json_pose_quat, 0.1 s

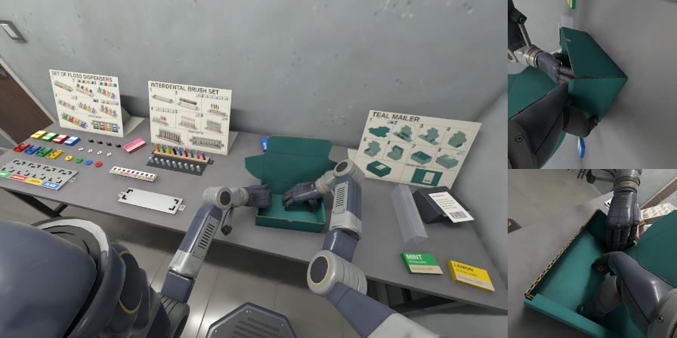R 518 -30 16, 1 1 -100, -18 98 1, 80, tips 15 -1 124, 21 94 125, 5 93 124, -12 94 122, -27 94 107. L 512 127 30, 65 13 -75, -19 98 1, 3, tips 14 -39 121, 21 -57 124, 4 -58 125, -12 -59 121, -28 -58 109. Base. Camera 101 22 662, 64 20 -74, 30 -96 0
{"right": {"position": [0.518, -0.030, 0.016], "rotation": [0.007, -0.090, 0.996, 0.003], "gripper": 0.080, "thumb": [0.015, -0.001, 0.124], "index": [0.021, 0.094, 0.125], "middle": [0.005, 0.093, 0.124], "ring": [-0.012, 0.094, 0.122], "little": [-0.027, 0.094, 0.107]}, "left": {"position": [0.512, 0.127, 0.030], "rotation": [0.352, -0.086, 0.931, 0.036], "gripper": 0.003, "thumb": [0.014, -0.039, 0.121], "index": [0.021, -0.057, 0.124], "middle": [0.004, -0.058, 0.125], "ring": [-0.012, -0.059, 0.121], "little": [-0.028, -0.058, 0.109]}, "base": [0.000, 0.000, 0.000]}

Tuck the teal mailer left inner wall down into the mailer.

{"right": {"position": [0.517, -0.031, 0.002], "rotation": [-0.001, -0.090, 0.996, 0.000], "gripper": 0.078, "thumb": [0.015, 0.000, 0.124], "index": [0.021, 0.093, 0.125], "middle": [0.004, 0.094, 0.125], "little": [-0.027, 0.095, 0.107]}, "left": {"position": [0.513, 0.126, 0.012], "rotation": [0.356, -0.082, 0.930, 0.035], "gripper": 0.000, "thumb": [0.018, -0.063, 0.110], "index": [0.020, -0.044, 0.118], "middle": [0.004, -0.046, 0.120], "ring": [-0.012, -0.056, 0.120], "little": [-0.027, -0.055, 0.109]}}
